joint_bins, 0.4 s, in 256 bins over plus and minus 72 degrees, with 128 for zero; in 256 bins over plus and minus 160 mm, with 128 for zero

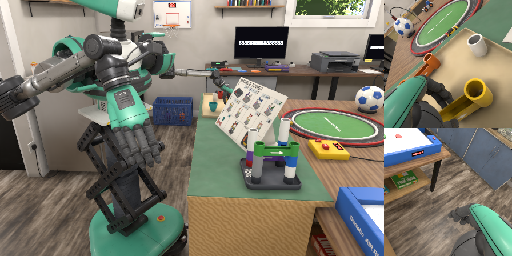R joints 77 63 -48 92 -110 91 -123, 560 -349 1074, -8 34 -94, 85 -47 -24, 96, tips 15 -12 123, 21 106 124, 4 106 125, -13 107 122, -28 104 102. L joints 133 138 -116 71 86 -51 -36, 131 769 797, 0 0 -100, -85 -52 0, 20, tips 15 -28 124, 23 -64 125, 6 -64 124, -10 -40 59, -21 -39 53. Torso joints 257. Base. Camera 976 -720 1338, -57 73 -38, 79 61 0

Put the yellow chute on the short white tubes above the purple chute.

128 128 128 128 128 128 128 255 128 128 128 128 128 128 128 128 128 128 128 128 128 128 128 127 128 130 129 128 127 129 15 127 131 130 128 126 129 128 126 129 128 127 127 128 127 127 128 128 128 128
